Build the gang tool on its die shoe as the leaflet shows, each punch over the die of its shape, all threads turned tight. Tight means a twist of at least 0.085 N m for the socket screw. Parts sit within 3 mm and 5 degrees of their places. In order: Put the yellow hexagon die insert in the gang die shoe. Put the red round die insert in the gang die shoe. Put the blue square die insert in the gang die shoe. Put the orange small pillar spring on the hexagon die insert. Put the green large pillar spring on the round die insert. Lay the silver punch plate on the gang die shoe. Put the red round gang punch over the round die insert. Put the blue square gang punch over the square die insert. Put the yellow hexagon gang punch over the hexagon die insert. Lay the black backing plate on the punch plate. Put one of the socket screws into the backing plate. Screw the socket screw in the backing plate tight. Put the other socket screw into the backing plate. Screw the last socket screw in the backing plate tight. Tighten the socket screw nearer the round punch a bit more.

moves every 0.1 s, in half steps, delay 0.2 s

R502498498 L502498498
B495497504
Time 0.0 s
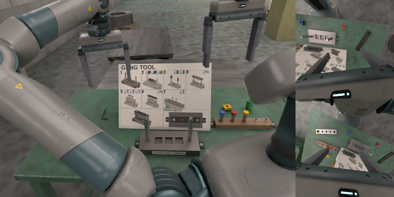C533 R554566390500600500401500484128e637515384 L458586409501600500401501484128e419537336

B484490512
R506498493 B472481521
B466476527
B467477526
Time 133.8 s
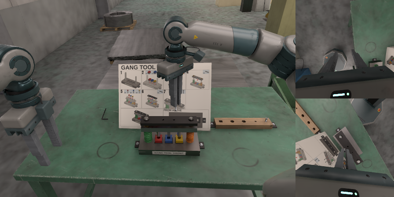C533 R512609400500600500431500428009e591561381 L424604344500600500509500600057e391552267

R471518491500476500500
R489518496
R499516497
R503512499
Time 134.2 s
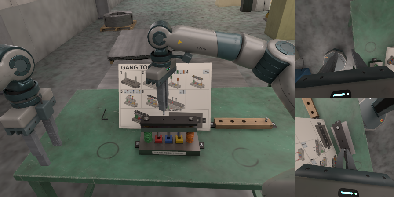C533 R504612398501600500448500414009e585564381 L424604344500600500509500600057e392552267

hold
R503502499
hold
hold
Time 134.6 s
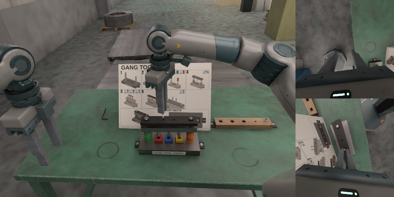C533 R504614398500600500449500414009e585565381 L424604344500600500509500600057e392552267

hold
hold
R505498497
R507498498
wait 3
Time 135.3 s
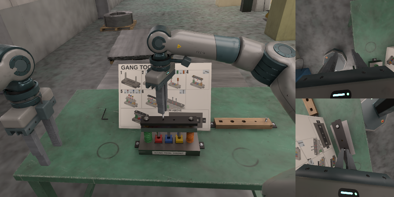C533 R504614398500600500449500414009e586565382 L424604344500600500509500600057e391552267

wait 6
R503500499
R500504500
R500508500
R500510500
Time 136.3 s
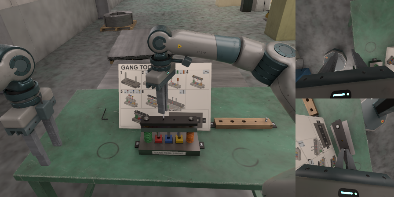C533 R504614398500600500449500414009e586565382 L424604344500600500509500600057e391552267

R500510500
R503512499
R503512499
R504512499
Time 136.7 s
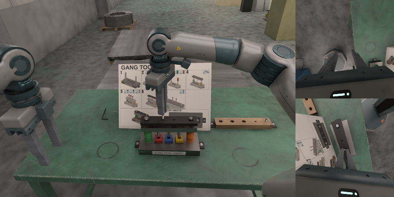C533 R504616399500600500449500414009e585566382 L424604344500600500509500600057e391552267

R503510499
R503512497
R503512497
R503512499
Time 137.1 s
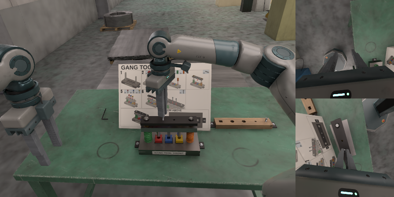C533 R504619399500600500449500414009e586567383 L424604344500600500509500600057e391552267

R503510499
R503510499
R503510499
R503510499
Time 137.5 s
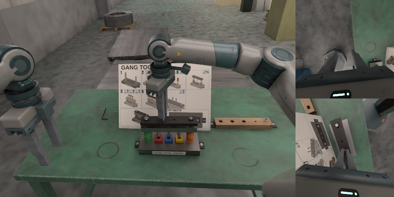C533 R504621399500600500449500414009e586569383 L424604344500600500509500600057e391552267

R503508499
hold
hold
hold
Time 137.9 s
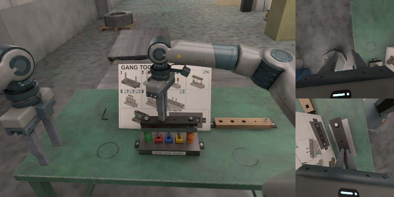C533 R504623399500600499449500414009e586570383 L424604344500600500509500600057e391552267

R503500499502548501500
R503500499502594501500e500480494
R503500499502630501500
R503500499500638500500
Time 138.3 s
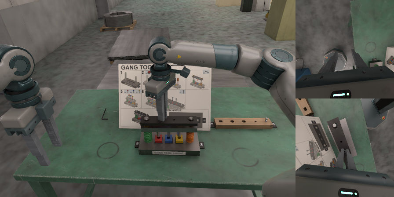C533 R504623399500600500430500428009e587568383 L424604344500600500509500600057e391552267

R503500499500642500500
R503500499500642500500e497472489
R501500496500642500500
R501500498500642500500
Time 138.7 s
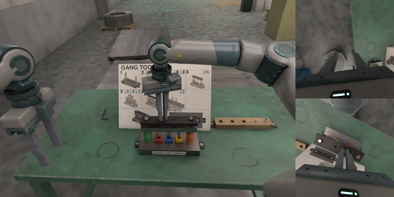C533 R504623399500600500400500503009e587563381 L424604344500600500509500600057e391552267

R501500498500642500500e494470486
R499500497500642500500
R499500497500642500500
R499500497502642501500e493468481
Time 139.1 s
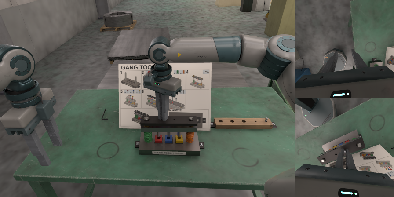C533 R504623399501600500436501577009e587558379 L424604344500600500510500600057e391552267

R498500499501642503500
R498500499501642503500
R498500499501642503500e488462477
R497500501502644501500
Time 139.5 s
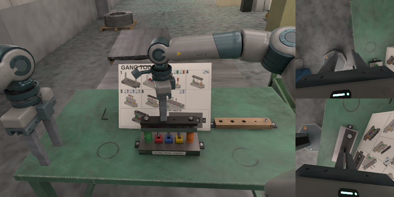C533 R504623398501600499516501599009e586552376 L424604344500600500509500600057e391552267

R497500501502644501500
R497500501502642501500
R499500502502642501500e481460469
R499500502502642501500
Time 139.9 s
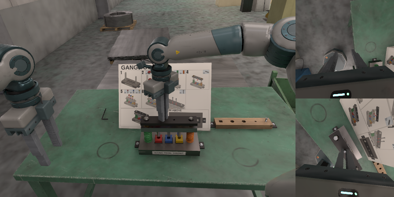C533 R504623398500600499585500553009e584545371 L424604344500600500509500600057e391552268

R499500502503642499500
R499500502503642499500
R501500503503642499500
R501500503503642499500e463462457
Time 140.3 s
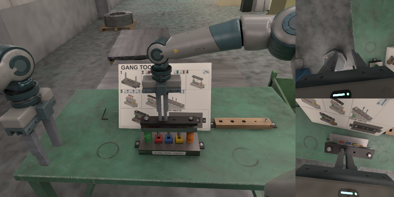C533 R504623398500600499596500471009e580538365 L424604344500600500509500600057e391552268

R501500503503644499500
R501500503503636499500
R502500501503596499500
hold
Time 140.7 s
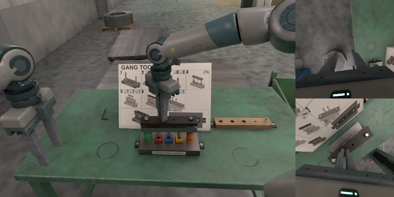C533 R504623398500600499542499409009e575531358 L424604344500600500509500600057e391552268

R504500501502516501500
hold
hold
hold
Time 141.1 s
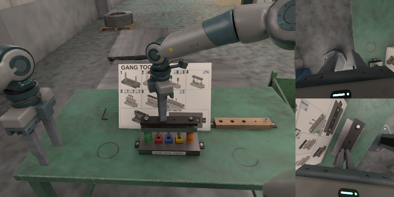C533 R504623398500600500521500402009e573529355 L424604344500600500509500600057e391552268

R503498499500500500500
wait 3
R503498499500500500510
hold
hold
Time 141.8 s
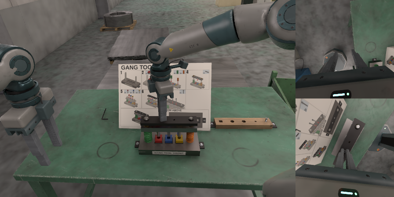C533 R504623398500600500521500402019e573529355 L424604344500600500509500600057e391552268

hold
R503500497500480500500e512518523
R503500499500436500500e537546556
R504500501500392500500
R503500503499366502500
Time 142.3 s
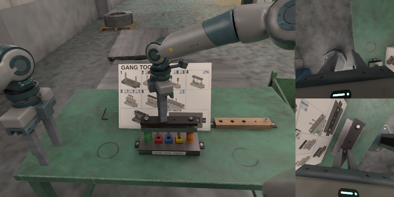C533 R504623398501600500527500404019e576532359 L424604344500600500509500600057e391552267

R504498501499356502500
R503498497500354500500
R503496497502354501500
R501498498500354500500
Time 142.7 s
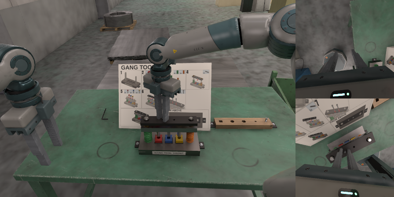C533 R504623399500600500587500451019e582541368 L424604344500600500509500600057e391552267

R502498501499354502500
R503500499500352500500
R504498499500352500500
R503498497500352500500e503540524
